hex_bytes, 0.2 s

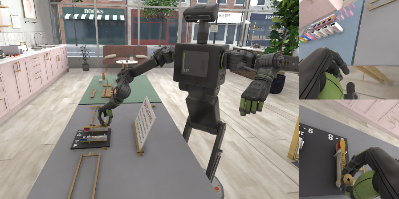R -237 497 1039, 0 100 -1, -95 0 31, 18, tips 15 31 124, 25 61 126, 7 65 126, -10 43 56, -22 42 51. L 371 295 705, 0 100 -1, 74 1 68, 8, tips 17 -30 107, 18 -64 108, 7 -43 74, -10 -40 66, -22 -39 60. Base. Camera 561, 1 32 95, 100 -2 0

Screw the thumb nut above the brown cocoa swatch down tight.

7F48027F87FB7F680EBFA8047C280F8038358057FB83E80680080080080080080080580A7FA800800800E98800800800800800800800800800800800800800800800800800800
